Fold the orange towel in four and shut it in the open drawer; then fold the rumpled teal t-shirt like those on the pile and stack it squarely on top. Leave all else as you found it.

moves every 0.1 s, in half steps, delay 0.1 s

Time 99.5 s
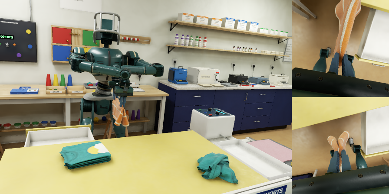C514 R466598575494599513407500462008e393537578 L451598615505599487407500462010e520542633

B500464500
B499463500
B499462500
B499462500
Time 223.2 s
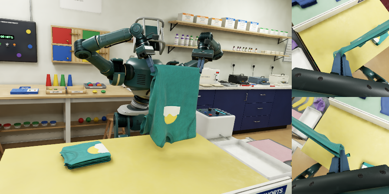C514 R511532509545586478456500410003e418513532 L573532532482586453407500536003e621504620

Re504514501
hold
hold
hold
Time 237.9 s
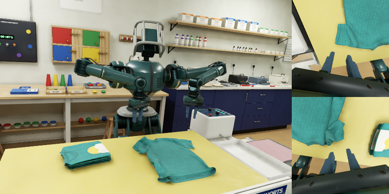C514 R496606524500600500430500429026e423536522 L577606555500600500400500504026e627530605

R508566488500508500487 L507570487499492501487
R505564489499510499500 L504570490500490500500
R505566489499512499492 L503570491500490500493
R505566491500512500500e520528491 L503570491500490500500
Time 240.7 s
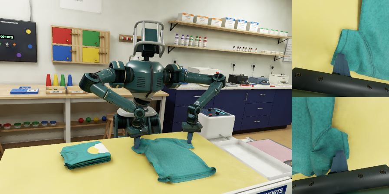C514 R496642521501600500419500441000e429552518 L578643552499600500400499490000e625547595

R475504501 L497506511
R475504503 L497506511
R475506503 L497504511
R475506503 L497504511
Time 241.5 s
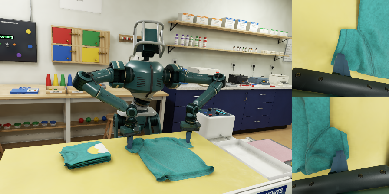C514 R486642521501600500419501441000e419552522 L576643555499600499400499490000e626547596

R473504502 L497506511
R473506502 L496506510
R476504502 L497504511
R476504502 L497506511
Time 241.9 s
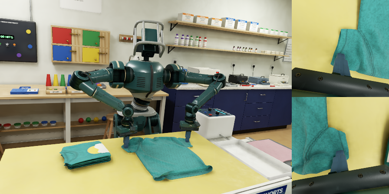C514 R481642522501600500419500441000e415551524 L576642557499600500400499490000e626547597

R473506502 L497506511
R473504502 L496504513
R473504502 L497506511
R476506502 L496506510
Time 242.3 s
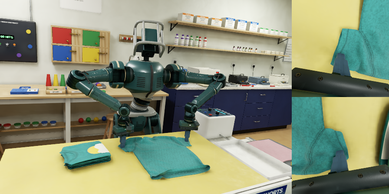C514 R476642522501600500419500441000e410551527 L575643559499600500400499490000e626547597

R476504502 L497506511
R476504502 L497506511
R483506500500500500500
hold
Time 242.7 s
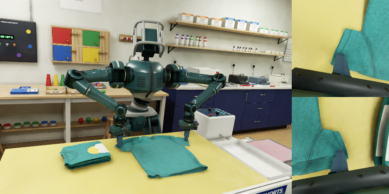C514 R472642522501600500419501441000e406551530 L575643560499600499400499490000e627547598

R496504502
hold
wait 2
R499492501501502501500 L500492503e503508508
R499474501500502503510e497488503 L500474503501500499510e509506517
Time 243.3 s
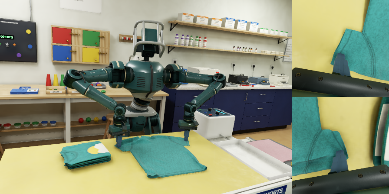C514 R472642523501600500419501441000e405551530 L575642560499600500400499490000e627548598

R501446499500498503500 L499446501501502499500
R503422500500494503524 L499424501501506499526
R506414503501492501500 L497412500500510500500
R511410505500490500525 L496408502500510500527
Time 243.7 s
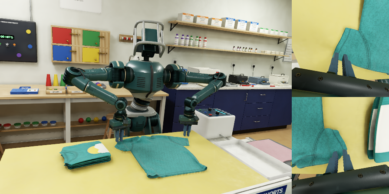C514 R472631523499600500420500440019e404547531 L574632561500600501400500492017e628545602

R516410510500488500500 L494408503500512500500
R519410512500488500526e503460503 L493408504501512499527
R523412516501488501500 L492410506501512499500
R527412518501488501526 L490412507500512500527e496460516
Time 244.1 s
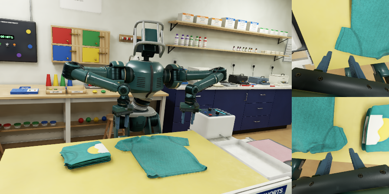C514 R475611525500600500425500434053e403540533 L573612561500600500400500501052e629536607

R532414522500488500500 L489412509500512500500e495458517
R536414523500488500525 L487412510500512500525e492460514
R539418526500488500500 L485416510501512501500e492464512
R539424526500490500513 L486422509501510501513
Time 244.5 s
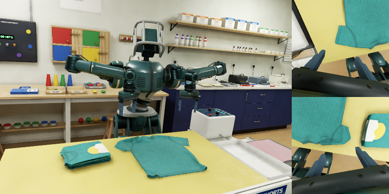C514 R482592529499600500431500427087e407531531 L571592563500600500401500510087e628527610

R530444521501492501500 L490442507501506499500
R520466514 L494466506501504499500
R510486507501498499500 L496486502
R503496503 L497496500
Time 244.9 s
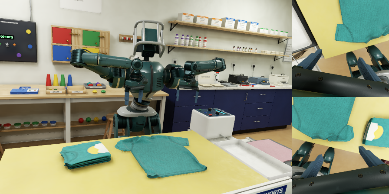C514 R489578534499600501436500423100e414523530 L568579565500600501401500516100e627521612

hold
hold
R500512503500502500494 L489512500500498500493
R499526507500504500476 L473526499500496500476
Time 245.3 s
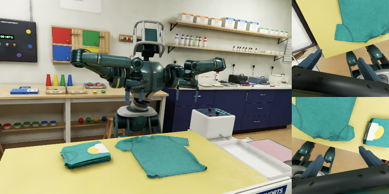C514 R489578535500600501436500423100e414523530 L568578565500600501401500516100e627521611

R499546513500506500500 L452546498500492500500
R499564518500510500471e507514490 L436564500499490501468e470498438
R499576521500512500500e511518488 L431578500499488501500e464502427
R499580521499514499470e512524484 L434582500499488501467e457512423
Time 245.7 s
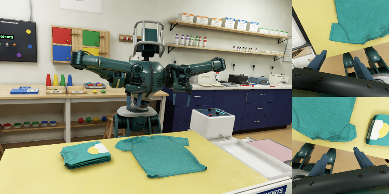C514 R489590538499600501432500427063e415527528 L557590565500600501400500510066e620521598

R499584518500514500500 L442586500499488501500
R499586516500512500468 L448588500499486501465
R500588514499512499500 L456590500499486501500
R500588511499514499468 L463590501499486501465
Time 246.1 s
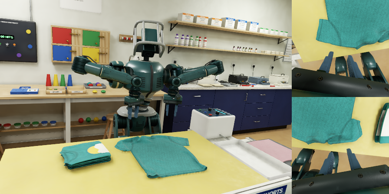C514 R489609542499600500425500434027e419535524 L544609565500600500400500500030e611529581

R500588508500514500500e521544484 L473590502499488501500e468550453
R500590506500512500500e522544485 L482592502499490501500e471554461
R499590504e518550487 L489592500500492500500
R499584501e515550490 L493586502
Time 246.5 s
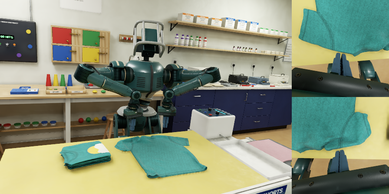C514 R489629543499600500419499441000e424546520 L539629565500600500400500491000e605541572

R499564501e513538493 L499566501
R500542500 L500542500
R500520500 L500520500
hold
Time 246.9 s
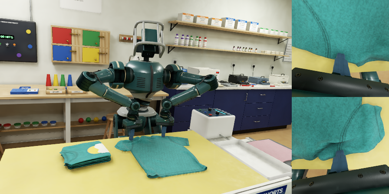C514 R489641543499600500419499441000e427552519 L539642565500600500400500490000e603548570

hold
hold
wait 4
R500502500 L500502500
R500504500 L500504500
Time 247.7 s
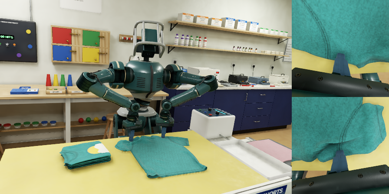C514 R488641543499600500419499441000e426552519 L539642565500600500400500490000e603548570

R500504500 L500506500
R500504500
R500504500 L500504500
R494504500
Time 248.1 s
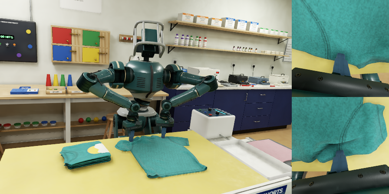C514 R488642543499600500419499441000e427552519 L539642565500600500400500490000e603549570

R489504497
R484504496
R484504496
R484504496 L500502500
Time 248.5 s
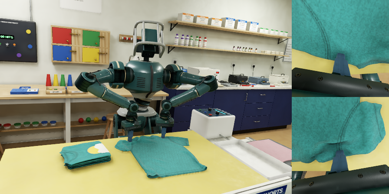C514 R486642543500600500419500441000e424552520 L539642565500600500400500490000e603549570

R483504495
R483504495
R484504496 L500504500
R490504499
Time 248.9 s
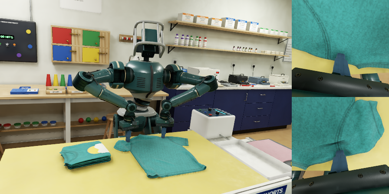C514 R483642542500600500419500441000e420552522 L539642565500600500400500490000e603549570

hold
hold
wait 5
R497490500e487502505 L500490500
R499474499500502500500e480502509 L501474499499500501500
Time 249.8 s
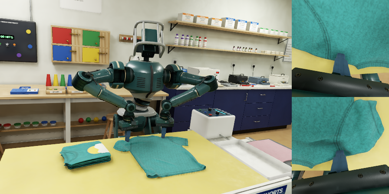C514 R483642542500600500419500441000e420552522 L539642565500600500400500490000e603549570

R503452491499502499500e478486509 L504452493
R508436483497500497500 L510436484497500500500
R513430469494500494500 L519428468493500499500
R519432454491500495500 L529430456490500499500
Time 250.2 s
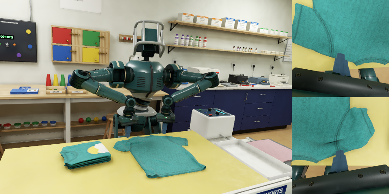C514 R483632540501600499419500442000e415549524 L540633564500600498400499490000e605541573

R527434440491500495500 L540432441490500499500
R532440431491500495500 L547436431490500499500
R534448424491500495500 L548446424490500499500
R534458421491500495500e513476495 L548456418490500499500
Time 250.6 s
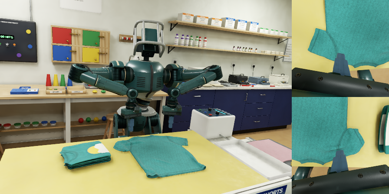C514 R489618528505600492419500442000e414542525 L548618552500600491400499490000e611532580

R534472421491500495500e518482493 L545470418490500499500e509488514
R532484420491500495500e521492490 L541482420487500499500e503494506
R534494421491500492500e521502490 L538494420489500497500
R534500421491500492500e525506488 L535500420490500499500
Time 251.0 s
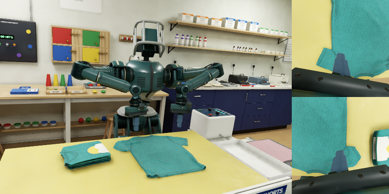C514 R496611511509599486419500442000e418538524 L557611534501599483400499490000e614529584

R534504419491500495500e529504487 L534502419490500499500
R532504417491500495500 L534502419487500499500
R533506416490500493500 L533506416487500499500
R535508414490500493500 L535508414490500499500
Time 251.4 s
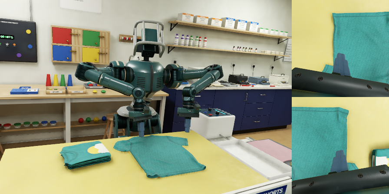C514 R504611491515597480419500442000e426540520 L566611514502597474400499491000e612534580

R535512412491500495500 L535512414490498499500
R532514417491500495500 L531514419490500499500
R524514437493500496500 L523512439492500500500
R516510460494500497500 L513508460494500500500
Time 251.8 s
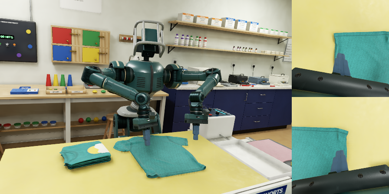C514 R511614473519595474419500442000e435544517 L573614496503595468400500490000e608539575

R509504481 L507504481
R503500494
hold
hold
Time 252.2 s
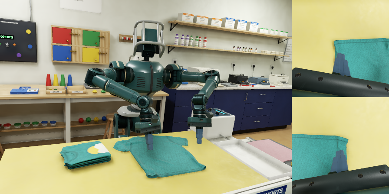C514 R513614469520594473419500442000e437545517 L575615492503594466400499490000e607540574

hold
B502495500
B505486500
B507478500
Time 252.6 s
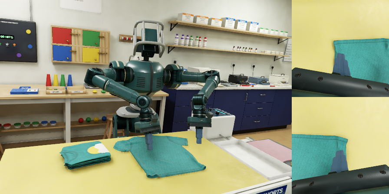C514 R511614468519594472419499442000e435545515 L573614491502594466400499490000e605540573

B508475500
B508476500
B507481500
B504490500
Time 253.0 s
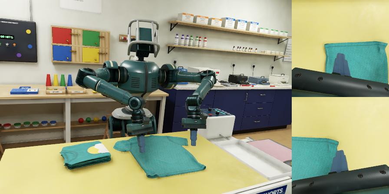C514 R503615460520594472419500442000e426545508 L564615484503594466400499490000e597540566

hold
hold
hold
hold
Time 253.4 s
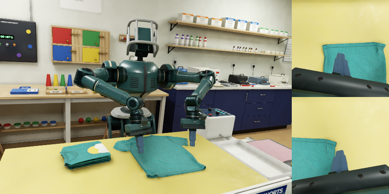C514 R502614460520594472419500442000e426545508 L564614484503594466400499490000e596540565

hold
hold
R500500500500500500510 L499500501500500500510
R501502501500500500506 L492498514501498501506
R503502503500502500509 L481496532503496500510
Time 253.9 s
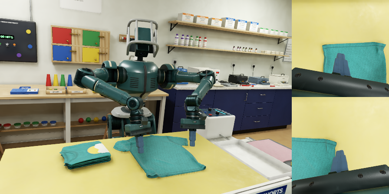C514 R502615460520594472419500442003e426545508 L564615484503594466400499490003e597540566

R507504504 L462496557506492500500
R510506507500504500507 L445494578510488501513
R510508507500504500500 L435494585511486503500
R510510507500504500506 L430494582510486501509
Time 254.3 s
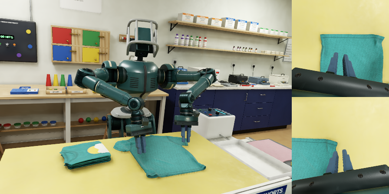C514 R504616461519594472417500444014e428545508 L554613497504596472401499483020e598535567

R510510504500504500500 L425496575510488501500e480478489
R510510504499504499506 L424498568511488503509e473484482
R510510504499504499500 L425500558511486503500e463488475
R510512504500504500506 L425500550511486503508
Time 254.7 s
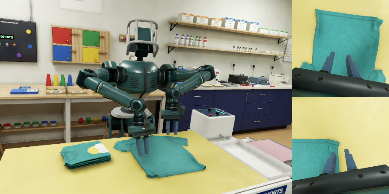C514 R506618462518594471416500446026e430546507 L538613513505598479404500473037e592532564

R509512503500506500500 L423500540511488503500
R507512501500506500500 L424502530510488504500
R507512501500504500500 L423504520507488504500
R507514501500504500500 L418508516506488503500
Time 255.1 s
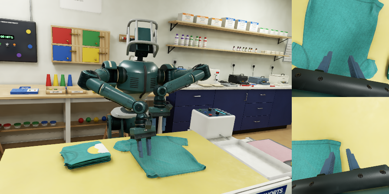C514 R508620463517594470414500449032e431547507 L524613521505599486406500465045e584532559

R507514498500506500500 L413512510506490503500
R508514497500506500500 L410514505506490503500
R510514496500504500500 L405518498504490504500
R508516494500504500500 L399522492504490504500
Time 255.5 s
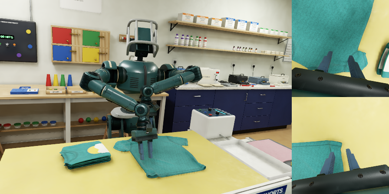C514 R510624463516594470412500453032e435549507 L502615523504600492410500456045e564537550

R506516494500506500500 L401524485504490501500
R506516494500506500500 L406522482504490501500
R506512494 L429518485503494503500
R504508496 L457512487500496503500
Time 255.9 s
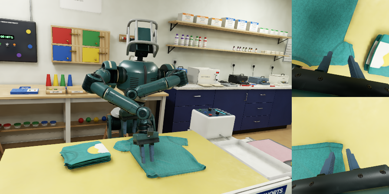C514 R511627461515594469410500456032e438551506 L481620520504600496414501450045e545544547

L481506493
L494502497
hold
hold
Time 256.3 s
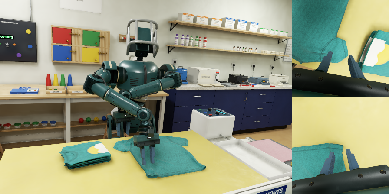C514 R512628461515594469410500456032e438552506 L477622518503600495414500449045e543545547

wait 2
R500502500500502500500 L494506500501498501500
R501506499 L487514499504494501500
R503514494500502500500 L477530501507488504500
R504520493500504500503 L472542501509484505497
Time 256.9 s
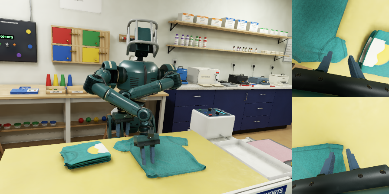C514 R512629461515594469410500457032e439553506 L476624518502600497416500446045e540548547

R504526493500506500500 L475550501509480508500e486570503
R503530494 L482552499509482508500e494586506
R501536496 L494554500504488504500e497576509
R501540496 L499550501e496562510
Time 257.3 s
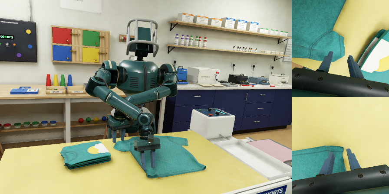C514 R512635459514594469408500460035e442557507 L471635518497600504424500435042e538564549

R500532497499502499500 L500538500e495544509
R500522500 L500526500500500500500e496530507
R500510500500500500500
L500502500
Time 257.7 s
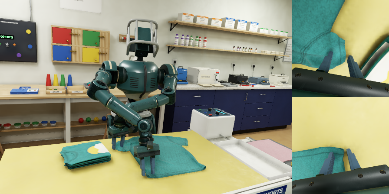C514 R513641459514594468408500460035e443559507 L471642518497600504424500435042e537571550

hold
R500502500
hold
R500504500 L500502500
L500504500
hold
L500504500
R501506499
R501506499500500500493 L500504500500500500493
